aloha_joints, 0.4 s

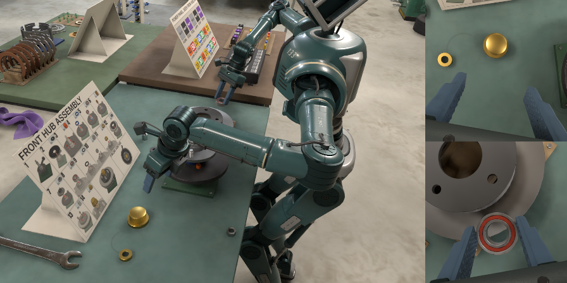R joints 95 65 -115 136 -115 52 30, 361 -168 93, 27 31 -91, 75 -66 -1, 47. L joints 83 97 -79 106 -84 75 -12, 394 487 196, 31 -12 -94, -35 -94 0, 69. Torso joints 408. Base. Camera 126 1195 845, 15 -81 -57, -97 -23 6
[1.456, 1.697, -1.376, 1.852, -1.465, 1.313, -0.208, 0.63, 1.664, 1.128, -2.012, 2.367, -2.012, 0.908, 0.517, 0.43, 0.408, 0.000, 0.000, 0.000]

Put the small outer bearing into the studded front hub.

[1.490, 1.696, -1.400, 1.852, -1.465, 1.323, -0.207, 0.63, 1.730, 0.784, -1.898, 2.315, -1.881, 0.969, 0.635, 0.33, 0.406, 0.000, 0.000, 0.000]
